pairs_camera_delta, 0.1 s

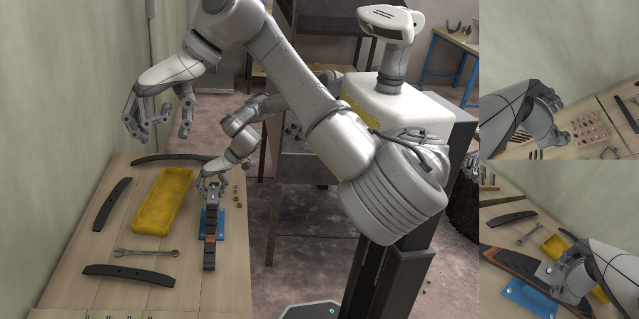R -91 119 1342, -5 86 52, -100 -3 -3, 31, tips 15 27 134, 26 74 135, 7 75 135, -11 75 131. L -132 -49 678, -5 86 52, 98 -6 19, 49, tips 13 -18 134, 25 -83 135, 6 -83 135, -11 -44 71. Base. Camera 939, 5 -85 -52

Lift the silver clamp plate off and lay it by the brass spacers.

R: position x=+1 y=-9 z=-5 rotation rx=+0.0 ry=-0.1 rz=+0.0 grip=-15 thumb thumb_x=+5 thumb_y=+43 thumb_z=-18 index index_x=-3 index_y=-26 index_z=-9 middle middle_x=-1 middle_y=-14 middle_z=-5 ring ring_x=+0 ring_y=-8 ring_z=-2 | L: position x=+0 y=+0 z=+0 grip=-1 thumb thumb_x=+0 thumb_y=+0 thumb_z=+0 index index_x=+0 index_y=+0 index_z=+0 middle middle_x=+0 middle_y=+0 middle_z=+0 ring ring_x=+0 ring_y=+0 ring_z=+1 | base forward=+0 left=+0 turn_left=+0.0
